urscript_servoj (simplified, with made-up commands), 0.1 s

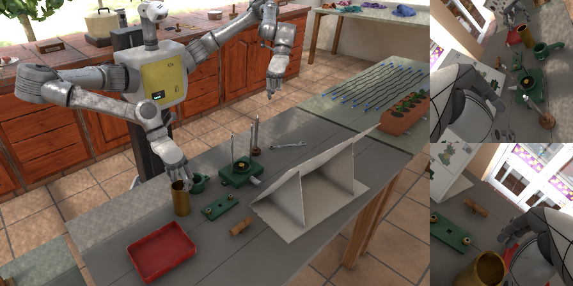R joints 102 80 -107 121 62 -51 77, 657 -298 147, 0 0 -100, 100 -1 0, 76, tips 11 5 134, 26 96 136, 7 96 136, -11 43 70. L joints 120 77 -104 112 128 -46 -14, 602 204 265, 0 0 -100, -49 87 0, 17, tips 15 -28 134, 17 -74 136, 7 -47 80, -11 -43 71. Torso joints 595. Base. Camera 1269 -652 765, -63 53 -57, 65 76 -3
right: servoj([1.7841, 1.3877, -1.8711, 2.1122, 1.0813, -0.8988, 1.3356])
right: rq_move(69)
right: set_thumb([0.011, 0.005, 0.134])
right: set_index([0.026, 0.096, 0.136])
right: set_middle([0.007, 0.096, 0.136])
right: set_ring([-0.011, 0.043, 0.070])
left: servoj([2.1012, 1.3520, -1.8158, 1.9511, 2.2300, -0.8103, -0.2478])
left: rq_move(214)
left: set_thumb([0.015, -0.028, 0.134])
left: set_index([0.017, -0.074, 0.136])
left: set_middle([0.007, -0.047, 0.080])
left: set_ring([-0.011, -0.043, 0.071])
set_torso([0.595])
set_base([0.000, 0.000, 0.0000])

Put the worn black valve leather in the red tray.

right: servoj([1.7853, 1.3870, -1.8706, 2.1145, 1.0811, -0.9013, 1.3377])
right: set_thumb([0.011, 0.006, 0.134])
right: set_index([0.026, 0.097, 0.136])
left: rq_move(215)
left: set_thumb([0.015, -0.027, 0.134])
left: set_middle([0.007, -0.046, 0.080])
set_base([0.000, 0.000, -0.0001])
